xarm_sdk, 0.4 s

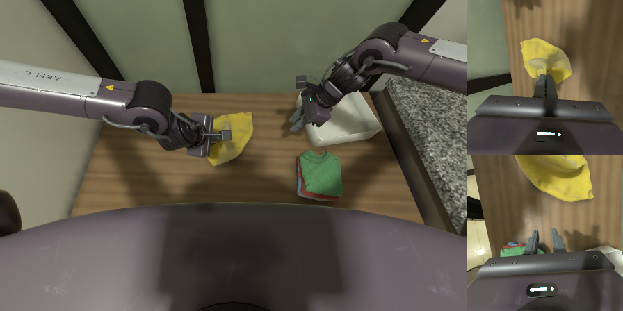R 476 -196 218, 1 35 -94, 100 -2 0, 26. L 426 62 216, 46 -28 -84, -85 12 -51, 2. Base. Head 0 64. Camera 118 -1 722, 43 0 -90, 0 -100 0
right.set_servo_cartesian([476.0, -195.6, 217.9, -179.9, -20.7, 88.7])
right.set_gripper_position(199)
left.set_servo_cartesian([426.1, 61.6, 215.5, -149.1, -10.3, -104.3])
left.set_gripper_position(12)
base.move(0.0, 0.0, 0.0)
head.move(0.1, 64.1)

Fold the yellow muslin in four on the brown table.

right.set_servo_cartesian([479.9, -193.6, 215.6, -179.9, -20.3, 88.7])
left.set_servo_cartesian([419.0, 62.5, 210.0, -149.7, -10.4, -104.1])
left.set_gripper_position(0)
base.move(0.2, 0.0, 0.0)
